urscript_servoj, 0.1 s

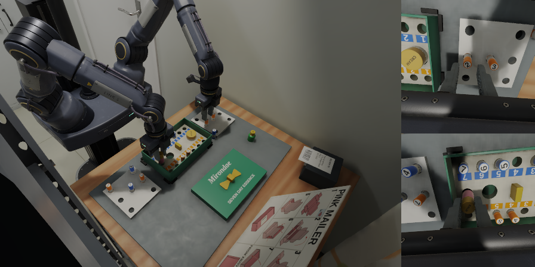R joints -23 43 -1 93 -23 53 37, 476 -45 82, 1 1 -100, 0 100 1, 20. L joints 0 31 1 99 -27 52 18, 475 224 83, 0 0 -100, 0 100 0, 29. Torso joints 475. Base. Camera 902 -371 784, -41 53 -75, 77 64 3
servoj([-0.4040, 0.7511, -0.0114, 1.6244, -0.3933, 0.9326, 0.6513]) # right
rq_move(208) # right
servoj([0.0023, 0.5486, 0.0248, 1.7348, -0.4639, 0.9139, 0.3140]) # left
rq_move(188) # left
set_torso([0.475])
set_base([0.000, 0.000, 0.0000])

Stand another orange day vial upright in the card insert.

servoj([-0.4024, 0.7509, -0.0114, 1.6222, -0.3930, 0.9339, 0.6497]) # right
rq_move(214) # right
servoj([-0.0012, 0.5485, 0.0247, 1.7363, -0.4638, 0.9138, 0.3176]) # left
set_base([0.000, 0.000, 0.0001])
